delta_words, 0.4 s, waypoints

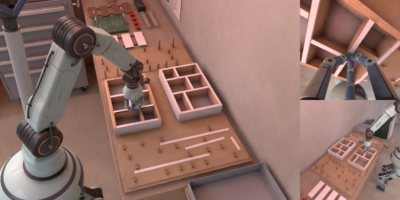R -81 993 914, -1 100 2, 23 3 -97, 1, tips 0 -9 148, 6 6 146, -7 6 146. Base. Camera 1079, 0 72 70, 100 0 0

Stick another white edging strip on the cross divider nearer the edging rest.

R right 7 up 19 near 11 close 1t500507496i494495497m506495497 B500500500
